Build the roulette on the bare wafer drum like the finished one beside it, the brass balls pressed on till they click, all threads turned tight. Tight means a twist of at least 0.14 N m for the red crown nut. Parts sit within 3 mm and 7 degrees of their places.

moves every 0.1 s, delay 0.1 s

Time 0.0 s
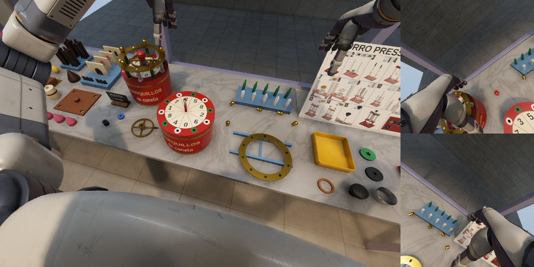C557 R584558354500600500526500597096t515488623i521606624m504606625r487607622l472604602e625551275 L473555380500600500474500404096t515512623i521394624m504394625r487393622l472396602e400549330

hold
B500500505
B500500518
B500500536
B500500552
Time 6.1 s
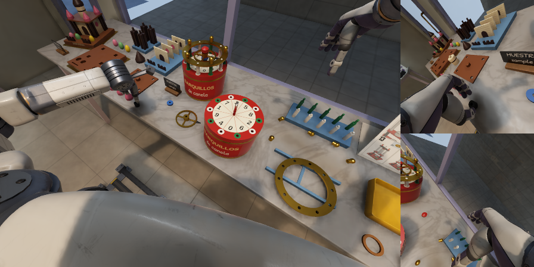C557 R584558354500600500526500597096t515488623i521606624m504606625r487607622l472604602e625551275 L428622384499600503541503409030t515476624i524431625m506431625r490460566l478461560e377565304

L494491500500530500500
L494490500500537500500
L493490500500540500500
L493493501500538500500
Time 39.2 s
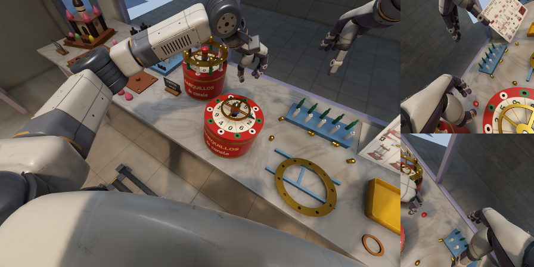C557 R584558354500600500526500597096t515488623i521606624m504606625r487607622l472604602e625551275 L542583371506600503412507454036t515479624i524428625m507428626r490459564l479461558e441561341

L518545538500488501500r500500502l500500501
L514556531501490500500
L512558526501491500500r500501501
L511558522501492500500e518521494
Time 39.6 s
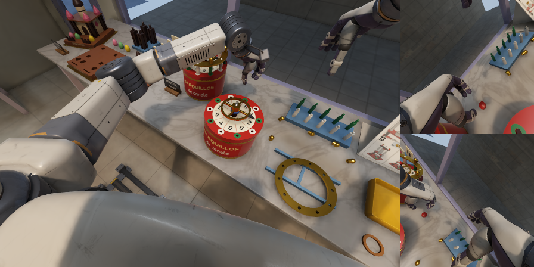C557 R584558354500600500526500597096t515488623i521606624m504606625r487607622l472604602e625551275 L548600384505600503419505442036t515479624i524428625m507428626r490459565l479461559e448566340

L509554518500494500500
L505543512500496500500
L502530505
L501515501
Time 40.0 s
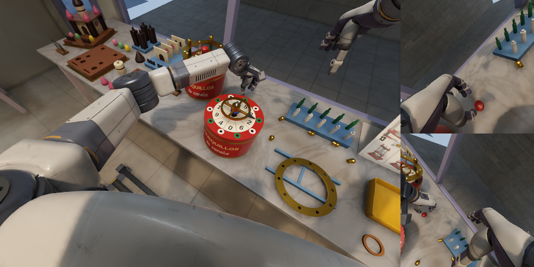C557 R584558354500600500526500597096t515488623i521606624m504606625r487607622l472604602e625551275 L551620390504600503423505436036t515479624i524428625m507428626r490460566l479461559e456575337

hold
L500501500
hold
hold
hold
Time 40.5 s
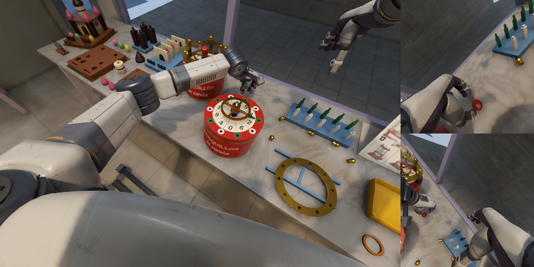C557 R584558354500600500526500597096t515488623i521606624m504606625r487607622l472604602e625551275 L551622390504600503423505436036t515479624i524428625m507428626r490460566l479461559e456576337

L500510500
L500520500
L500525500
L500521500t500496501i500505500m500506500
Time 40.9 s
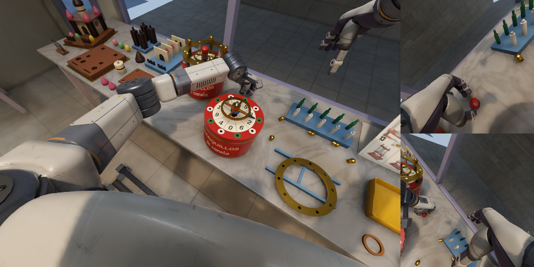C557 R584558354500600500526500597096t515488623i521606624m504606625r487607622l472604602e625551275 L551628390504600503423505436036t515479624i524428625m507428626r490460566l479461559e457579336

L500513500
Lt500496500i500505500m500506500
Lt500494500i500506500m500506500
Lt500494500i500505500m500506500
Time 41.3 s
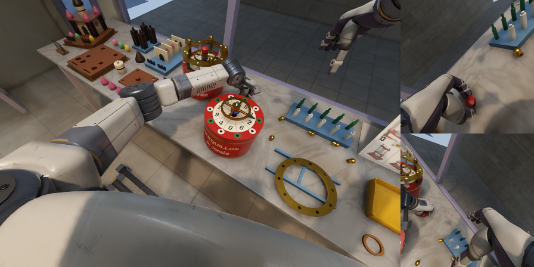C557 R584558354500600500526500597096t515488623i521606624m504606625r487607622l472604602e625551275 L551631390504600503423505436027t515475625i524433626m507434626r490460566l479461559e457580335

Lt500500499m500501500
Lt500493498i499503499m500503498
Lt501485496i499505498m499506497r500500497l500499498
Lt502480494i498507497m499509496l501500497
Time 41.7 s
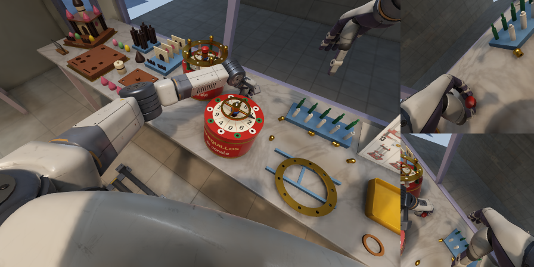C557 R584558354500600500526500597096t515488623i521606624m504606625r487607622l472604602e625551275 L551631390504600503423505436024t515474624i524435626m507436626r490460565l479461559e457580335

Lt502481495r500500497l501500497
L500498500i499509497r500500497l501499497
L500488499500499500500r500500497l501500497
L499475498500497500500i499509498r500500497l500500498
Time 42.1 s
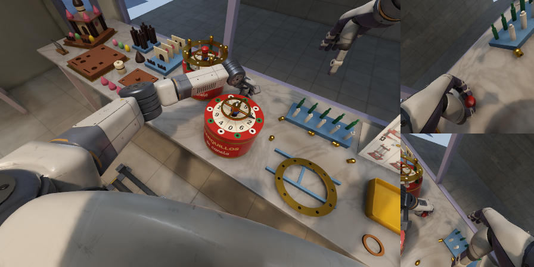C557 R584558354500600500526500597096t515488623i521606624m504606625r487607622l472604602e625551275 L551630390504600503424505436023t515473624i524435625m506436625r490460561l479460555e457579336

L497460492501491500500r500500497l500500498e490482508
L494448486500484500500
L492440482500480500500
L491439481500478500500r499499498l500499499
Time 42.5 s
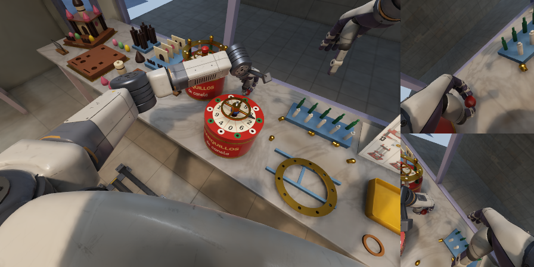C557 R584558354500600500526500597096t515488623i521606624m504606625r487607622l472604602e625551275 L549613386504600504435506425023t515473624i524435625m506436625r491460558l479460553e453574338

L491438481500477500500
L491437479499475501500e510467506
L488445471499470501500t501483495r500498499l500499499
L484453463499464501500e518468502
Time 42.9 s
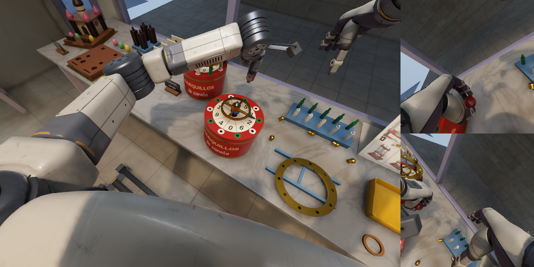C557 R584558354500600500526500597096t515488623i521606624m504606625r487607622l472604602e625551275 L544586376502600505469506405023t515473624i524435625m506436625r490459557l478459552e455560341

L480469457499460500500e517463501
Re501499499 L479481453499458501500e516454500
L479492452499458501500e516439496
L479497454499458501500e517425489
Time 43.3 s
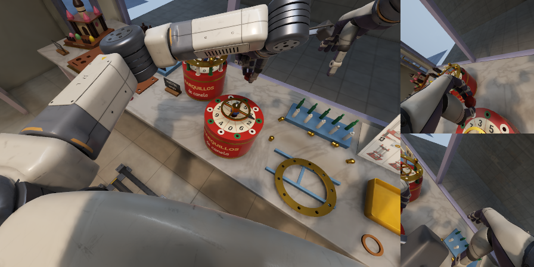C557 R584559354500600500526500597096t515488623i521606624m504606625r487607622l472604602e625551275 L537577360500600505519505402023t515473624i524435625m506436625r490458556l478459551e460549341

L480499460499457501500e520426482
L482500466499456501500e524440478
L488500475499456501500e526457478
L492501483499458501500e524473482
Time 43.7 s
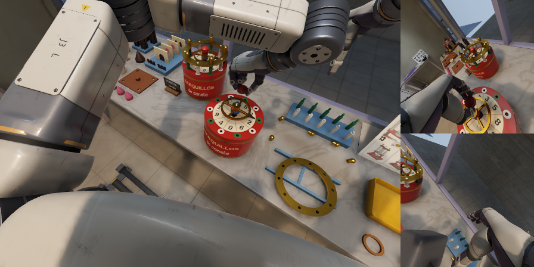C557 R584558354500600500526500597096t515488623i521606624m504606625r487607622l472604602e625550275 L529577344497600505576506436023t515473624i524435625m506436625r490458556l478459551e469518333

L496507490498469501500e517490490
L498513495499481500500e510504498
L499512498499492500500
hold
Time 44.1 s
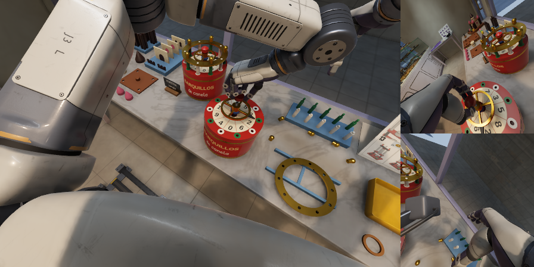C557 R584558354500600500526500597096t515488623i521606624m504606625r487607622l472604602e625550275 L527580341495600503592505462023t515473624i524435625m506436625r490458556l478459551e474516331

hold
hold
hold
L499501499
L499502499
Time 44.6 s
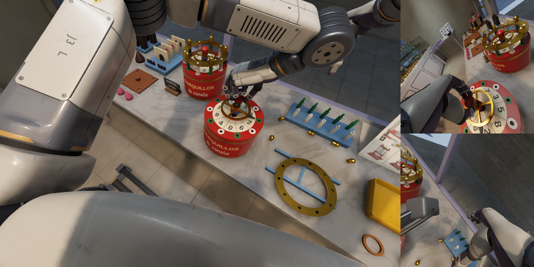C557 R584558354500600500526500597096t515488623i521606624m504606625r487607622l472604602e625550275 L527581341495600502592505462023t515473624i524435625m506436625r490458556l478459551e474517331

L499502499
L500503500
L500504500
L500506500
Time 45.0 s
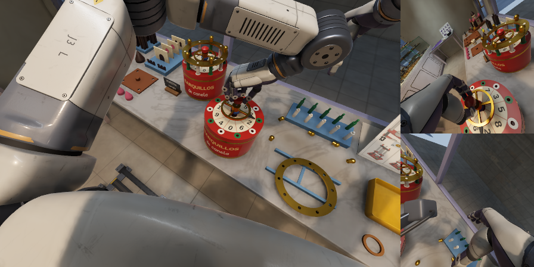C557 R584558354500600500526500597096t515488623i521606624m504606625r487607622l472604602e625550275 L527582341495600502592505462023t515473624i524435625m506436625r490458556l478459551e474517332

L500506500
L500506500e500508503
L500504500
hold
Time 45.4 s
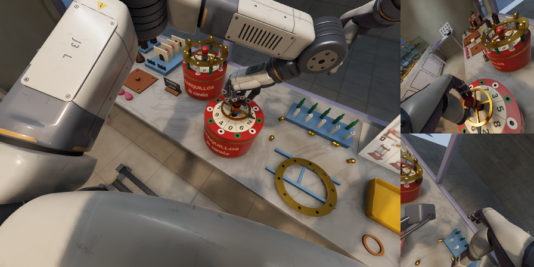C557 R584558354500600500526500597096t515488623i521606624m504606625r487607622l472604602e625550275 L527584341495600502592505462022t515473624i524435625m506436625r490458556l478459551e474519332

L500500500
hold
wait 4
L500500500500524500500t502481495i498511497m500509497r500499499e494474491
L500500500500548500500t502480494m500510496e482459488
